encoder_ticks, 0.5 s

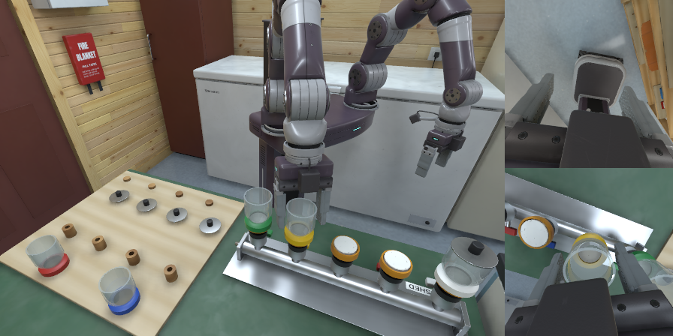R joints 31 10 26 96 2 37 -8, 415 -401 174, 16 -8 -98, -42 -91 0, 70. L joints -9 15 26 109 0 29 10, 392 134 95, 0 0 -100, 0 -100 0, 94. Torso joints 665. Base. Camera 695 -672 537, -72 42 -54, 51 86 -2
2406,2161,2348,3142,2068,2471,1954,70,1941,2221,2345,3292,2047,2383,2156,94,665,0,0,2048

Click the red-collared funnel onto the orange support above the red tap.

2412,2134,2303,3122,2066,2563,1957,77,1941,2221,2345,3292,2047,2382,2157,94,665,0,0,2048
